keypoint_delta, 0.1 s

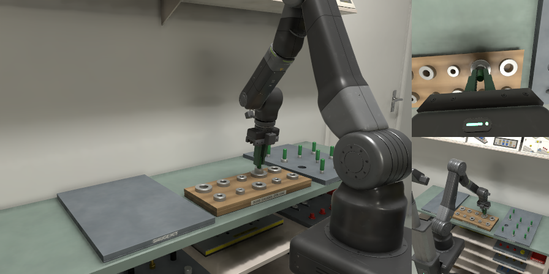R 184 342 1099, -8 99 11, 82 0 58, 14. Base. Camera 420, 0 23 97, 100 0 0

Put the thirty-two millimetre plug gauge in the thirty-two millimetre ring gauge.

R500505501511499508488499492 B500500500
